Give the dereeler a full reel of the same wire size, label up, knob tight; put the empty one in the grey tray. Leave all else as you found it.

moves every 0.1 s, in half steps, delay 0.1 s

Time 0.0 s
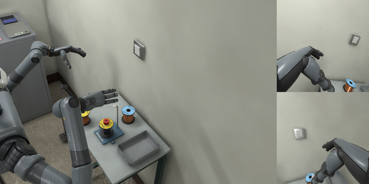C543 R467712468522564574593464503096t517487622i529606624m506607625r482607621e459735358 L421725558575552460440527425096t517513622i529394624m506393625r482393621e310774537

hold
R500496500 L500496500
R500488500e500490500 L500488500e500490500
R500478500e498478499 L500478500e498478499
R500468500e498468499 L498468499e498468499
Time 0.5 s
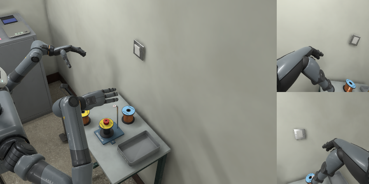C543 R468710468522564574593464503096t517487622i529606624m506607625r482607621e459734358 L421724558575552460440527425096t517513622i529394624m506393625r482393621e310773538

R498460499e500460500 L498460499e500462500
R498452499e502454501 L500452500e502454504
R500450500e502454504 L500450500e502454504
R500452500e501456503 L500452500e502454504
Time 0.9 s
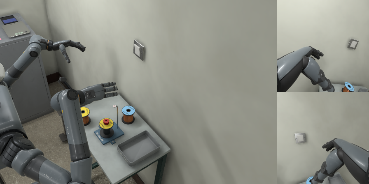C543 R467702468522563574593464503096t517487622i529606624m506607625r482607621e459726358 L421716558575552460440527425096t517513622i529394624m506393625r482393621e310764538

R500456500e500458500 L500456500e502458501
R500458500e500458500 L500458500e500458500
R500458500e500458500 L500458500e500458500
R500460500e498460499 L500462500e498460499
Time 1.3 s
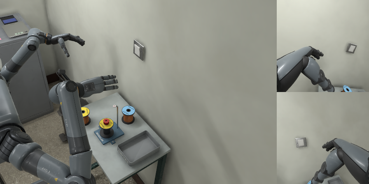C543 R467691468522564574593464503096t517487622i529606624m506607625r482607621e460716359 L421704558575552460440527425096t517513622i529394624m506393625r482393621e311754538

R500460500e500460500 L500460500e500460500
R500462500e500462500 L501462498e500462500
R500462500e500462500 L500462500e498462499
R500462500e500462500 L500462500e498462499
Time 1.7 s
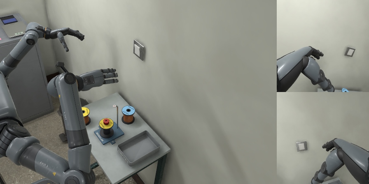C543 R467682468522564574593464503096t517487622i529606624m506607625r482607621e460707359 L421696558575552460440527425096t517513622i529394624m506393625r482393621e311746539

R498460499e500460500 L498458499e500460500
R498458499e500460500 L498458499e500460500
R500460500e500460500 L500460500e501460498
R500460500e498458499 L500462500e499460497
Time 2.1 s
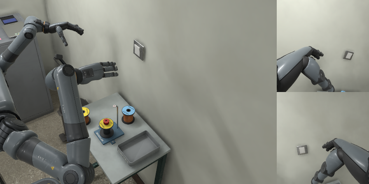C543 R467673468522564574593464503096t517487622i529606624m506607625r482607621e460699359 L421687558575552460440527425096t517513622i529394624m506393625r482393621e310737539

R500458500e498456499 L500458500e500458500
R500460500e500458500 L500458500e500460500
R500460500e500460500 L500460500e500460500
R500464500e498464499 L500466500e498462496
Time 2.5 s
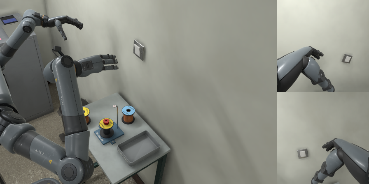C543 R467664468522564574593464503096t517487622i529606624m506607625r482607621e460689359 L421678558575552460440527425096t517513622i529394624m506393625r482393621e311728538

R500472500e496468495 L500472500e496466492
R500484500e498480496 L500484500e496480495
hold
hold
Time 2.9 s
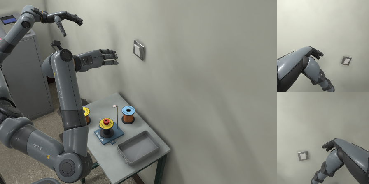C543 R467659468522563574593464503096t517487622i529606623m506607625r482607621e459683358 L421673558575552460440527425096t517513622i529394623m506393625r482393621e310721537

hold
L500498500
hold
hold
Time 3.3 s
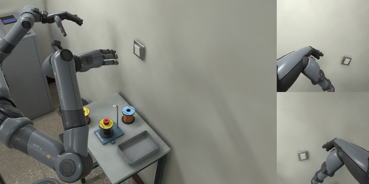C543 R468659468522564574593464503096t517487622i529606623m506607625r482607621e459683358 L421673558575552460440527425096t517513622i529394623m506393625r482393621e310721537

R497502501501500503500
R496506502504498508500e497502498
R494512505508498513500e496504492
R491518506511498520500e494504491
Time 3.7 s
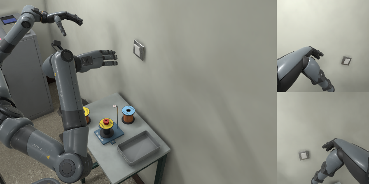C543 R467660468519563575594467503096t517487622i529606623m506607625r482607621e459683358 L421673558575552460440527425096t517513622i529394623m506393625r482393621e310721537

R488522506514498529500e494506488
R485526507518498537500e490506486
R482530509521498544500e489508485
R479532510524500550500e488510479
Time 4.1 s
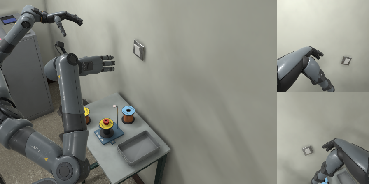C543 R463665470504556583600490502096t517487622i529606623m506607625r482607621e457684355 L421673558575552460440527425096t517513622i529394623m506393625r482393621e310721537

R477534508527502560500e485512480
R477534506528506568500e483512479
R478532504528510575500e482510473
R478532504530514584500e479504474
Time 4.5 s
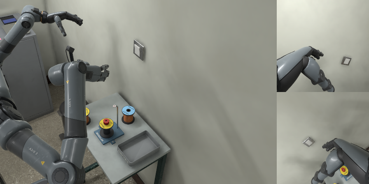C543 R457672472484535592593537501096t517487622i529606623m506607625r482607621e454687351 L421673558575552460440527425096t517513622i529394623m506393625r482393621e310721537

R480530501529518591500e478506472
R482526497529522598500e475506473
R489524495529528605500e473506472
R496524492527534611500e472504471
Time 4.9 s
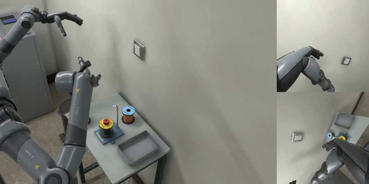C543 R453677473486502599546589505096t517487622i529606623m506607625r482607621e449688345 L421673558575552460440527425096t517513622i529394623m506393625r482393621e310721537

R502526490524538616500e472502473
R508526488522540620500e473498476
R515528486519544623500e471494472
R521530483518548629500e471496475
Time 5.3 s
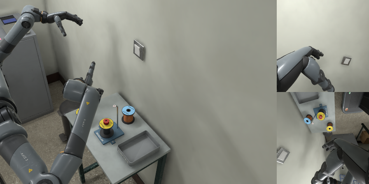C543 R456682470523488597463591520096t517487622i529606623m506607625r482607621e443688339 L421673558575552460440527425096t517513622i529394623m506393625r482393621e310721537

R527534482517550631500e473496479
R531536480515550630500e473492476
R536540476515552630500
R538544473513554628500
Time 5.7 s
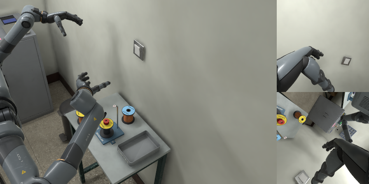C543 R463690466555521580417520552096t517487622i529606623m506607625r482607621e437687334 L421673558575552460440527425096t517513622i529394623m506393625r482393621e310721537

R539546471514556624500
R542548471516558621500
R544550468517558616500
R545552463517556609500
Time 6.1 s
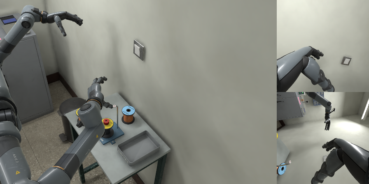C543 R472702459544565562463450578096t517487622i529606623m506607625r482607621e432684329 L421673558575552460440527425096t517513622i529394623m506393625r482393621e310721537

R545556460516558603500
R544558458516558596500
R542556456517556587500
R539556454517556577500
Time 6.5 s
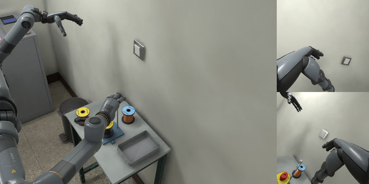C543 R481715450511580559543443570096t517487622i529606623m506607625r482607621e428680327 L421673558575552460440527425096t517513622i529394623m506393625r482393621e310721537

R535556453513552570500
R531554456513550562500e495484497
R527548458512546552500
R523544460511540544500
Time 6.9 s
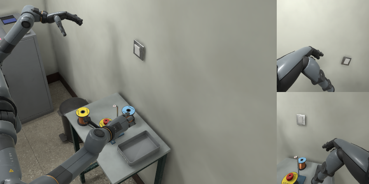C543 R488727440494575566588472539096t517487622i529606623m506607625r482607621e425678325 L421673558575552460440527425096t517513622i529394623m506393625r482393621e310721537

R518540464507534536500
R512532469504528529500
R507524476504522522500e498486499
R505514486503514514500
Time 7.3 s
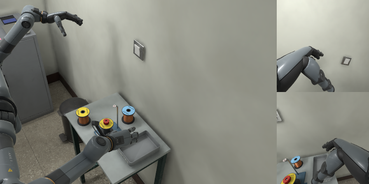C543 R492735433492569572599496515096t517487622i529606623m506607625r482607621e424676324 L421673558575552460440527425096t517513622i529394623m506393625r482393621e310721537

R505508493501508506500
R501502498
hold
hold
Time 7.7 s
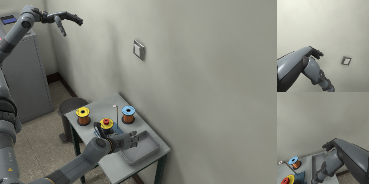C543 R492737432493568573600500510096t517487622i529606623m506607625r482607621e424675324 L421673558575552460440527425096t517513622i529394623m506393625r482393621e310721537

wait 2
Lm500513500r500505501
Lm500539491r502527499
Li500501500m500556469r505559479
Lm500547455r504559453
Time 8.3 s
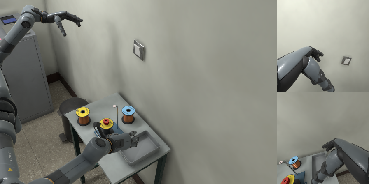C543 R492737432493568573599500510096t517487622i529606623m506607625r482607621e424675324 L421673558575552460440527425089t517513622i529394624m506421621r484411622e310721537

Lm500524461r502536449
hold
Lr500500489
Lm500500498r500499496
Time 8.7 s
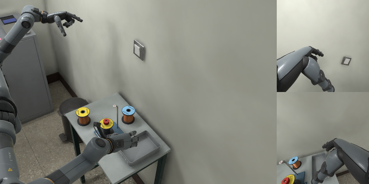C543 R492736432493568573599500510096t517487622i529606623m506607625r482607621e424675324 L421673558575552460440527425071t517513622i529395624m506456576r487460569e310721537

L502504497t500496501i500503501
L506514487501502503500i499507502m500500499r500500498
L514528476501504506500t500499500i499505501
L524550458503504509500t500497501
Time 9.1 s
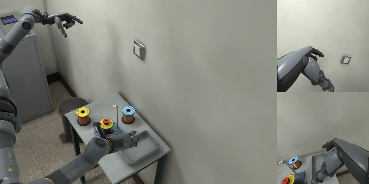C543 R492736432493568573599500510096t517487622i529606623m506607625r482607621e424675324 L422675556574554459439527425065t517509623i528400625m506456575r487460566e310721537

L532566447504506512500t500489502i500507501m500500499
L537572440503508514500t500495501i500502500m500500501r500500501
L537576436503508514500t500495500i500504500m500500501
L537578436504508515500t500494501i500506501m500500499r500500499
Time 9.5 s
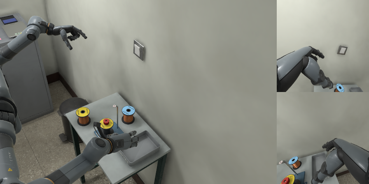C543 R492736432493568573599500510096t517487622i529606623m506607625r482607621e424675324 L429690544566561457433522429056t517503624i528405625m506456575r487460567e309723535

L537576436504508515500t500501500i500500499m500499500r500500499
L539576437503508514500t500497500i500503500m500499500r500500501
L539576437503508514500t500500499m500500501r500500501
L537576436504508515500i500505500
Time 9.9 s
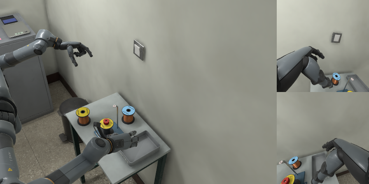C543 R492736432493568573599500510096t517487622i529606623m506607625r482607621e424675324 L437707530557569455427516433052t517500624i528408625m506456575r487460567e312725535

L537576436504508515500t500498500
L539578437503508514500t500496500i500504500
L539578437503508514500t500492500i500504500
L537576436503508514500t500492500i500504500
